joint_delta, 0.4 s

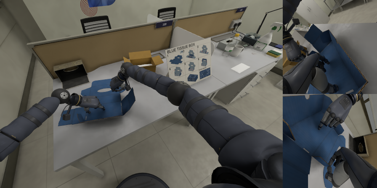R joints 69 3 -73 41 78 -55 -62, 688 14 42, 30 -19 -93, 7 98 -18, 0, tips 17 35 107, 19 52 108, 7 43 74, -10 40 66, -22 39 60. L joints 50 41 -60 81 90 -59 -67, 569 172 16, 19 0 -98, -4 100 -1, 50, tips 13 -2 124, 14 -91 126, 6 -44 73, -9 -41 65, -21 -39 58. Torso joints 646. Base. Head -12 48. Camera 124 -17 607, 66 -14 -74, -21 -98 0

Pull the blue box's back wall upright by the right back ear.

R488521460543471564533500t501512493i503488492m500500497r500500498l501500498 L494493497481503501486502t502501500i501498500m500500499r500500500l500500499 E499500
